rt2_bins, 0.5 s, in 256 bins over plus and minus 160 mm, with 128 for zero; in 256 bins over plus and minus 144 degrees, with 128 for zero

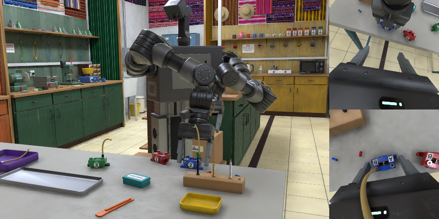R 655 -277 22, 28 -30 -91, -73 -69 0, 81. L 526 -156 93, 56 -50 -66, -67 -74 0, 80. Camera 1556 -756 347, -91 39 -15, 40 92 -2

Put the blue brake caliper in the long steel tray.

0 128 128 128 128 128 128 154 128 128 128 128 128 128 69
